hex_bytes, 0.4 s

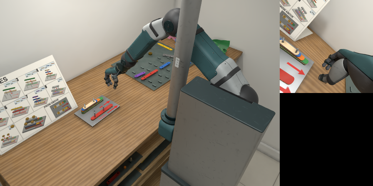R -124 832 1063, 0 100 0, -72 0 69, 24, tips 15 27 125, 24 66 125, 6 66 125. Base. Camera 924, 2 64 77, 100 -3 0

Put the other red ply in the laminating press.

800800800800800800BFA800800800800800800800800800DFA802808
